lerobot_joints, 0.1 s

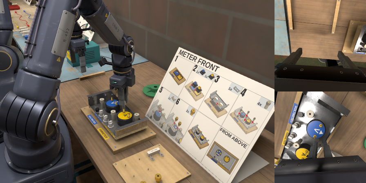R joints -47 44 -25 105 -2 43 -95, 412 -24 79, 0 0 -100, 84 55 0, 17. L joints -16 6 -14 124 -24 53 17, 335 238 151, 1 0 -100, 1 -100 0, 110. Torso joints 473. Base. Camera 15 -777 595, 45 74 -49, 85 -52 0
{"right_j1.pos": -46.7, "right_j2.pos": 44.1, "right_j3.pos": -24.8, "right_j4.pos": 104.9, "right_j5.pos": -1.5, "right_j6.pos": 43.1, "right_j7.pos": -95.3, "right_grip.pos": 15, "left_j1.pos": -16.1, "left_j2.pos": 5.9, "left_j3.pos": -14.3, "left_j4.pos": 124.3, "left_j5.pos": -23.8, "left_j6.pos": 52.7, "left_j7.pos": 17.3, "left_grip.pos": 100, "t1.pos": 472.8, "forward.pos": 0.0, "left.pos": 0.0, "turn_left.pos": 0.0}

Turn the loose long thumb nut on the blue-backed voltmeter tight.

{"right_j1.pos": -51.7, "right_j2.pos": 46.1, "right_j3.pos": -31.7, "right_j4.pos": 104.8, "right_j5.pos": 6.5, "right_j6.pos": 43.7, "right_j7.pos": -72.4, "right_grip.pos": 0, "left_j1.pos": -16.1, "left_j2.pos": 5.8, "left_j3.pos": -14.3, "left_j4.pos": 124.3, "left_j5.pos": -23.8, "left_j6.pos": 52.8, "left_j7.pos": 17.2, "left_grip.pos": 100, "t1.pos": 471.9, "forward.pos": -0.1, "left.pos": 0.0, "turn_left.pos": 0.0}
